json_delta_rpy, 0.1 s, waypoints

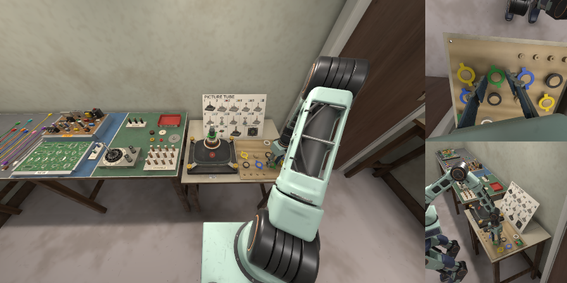R 457 -224 30, 0 0 -100, -35 94 0, 50. Base. Camera -2 135 752, 66 0 -75, 0 -100 0

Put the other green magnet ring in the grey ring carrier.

{"arm": {"position": {"x": 0.0, "y": -0.2, "z": -0.2}, "rotation": {"roll": 0.2, "pitch": -0.2, "yaw": -0.1}, "grip": 0.31}, "base": {"forward": -0.5, "left": 0.0, "turn_left": 0.0}}
